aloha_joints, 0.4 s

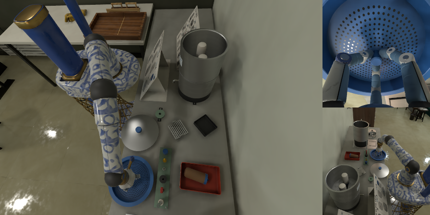R joints 61 77 -21 58 28 49 -45, 255 -564 740, 1 0 -100, 77 -64 1, 16, tips 0 -15 145, 14 7 146, -14 7 145. Torso joints 580. Camera 478 -576 1593, -11 48 -87, 99 10 -7
[1.070, 1.352, -0.359, 1.010, 0.489, 0.850, -0.791, 0.11, 0.000, -0.015, 0.145, 0.014, 0.007, 0.146, -0.014, 0.007, 0.145, 0.580]

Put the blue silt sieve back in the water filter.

[1.052, 1.334, -0.391, 1.028, 0.523, 0.862, -0.809, 0.00, 0.000, 0.003, 0.134, -0.010, -0.006, 0.128, 0.009, -0.005, 0.129, 0.581]
